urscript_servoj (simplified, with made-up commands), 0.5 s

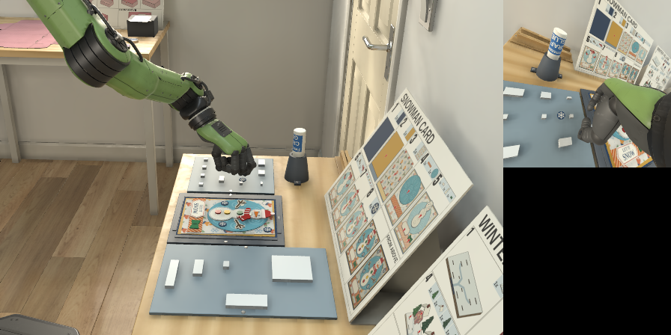R joints -16 41 78 -74 114, 264 -575 32, 2 -10 -99, -26 -96 9, 8, tips 18 30 105, 18 63 107, 7 43 74, -10 40 65. Torso joints 854. Base. Camera -854 -939 645, 86 25 -45, 29 -96 2
servoj([-0.2848, 0.7193, 1.3630, -1.2854, 1.9905])
rq_move(233)
set_thumb([0.018, 0.030, 0.105])
set_index([0.018, 0.063, 0.107])
set_middle([0.007, 0.043, 0.074])
set_ring([-0.010, 0.040, 0.065])
set_torso([0.854])
set_base([0.000, 0.000, 0.0000])

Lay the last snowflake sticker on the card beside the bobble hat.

servoj([-0.2824, 0.7181, 1.3561, -1.2801, 1.9881])
rq_move(226)
set_thumb([0.018, 0.029, 0.107])
set_index([0.017, 0.065, 0.108])
set_middle([0.006, 0.044, 0.073])
set_ring([-0.010, 0.040, 0.066])
set_base([0.027, 0.000, 0.0391])
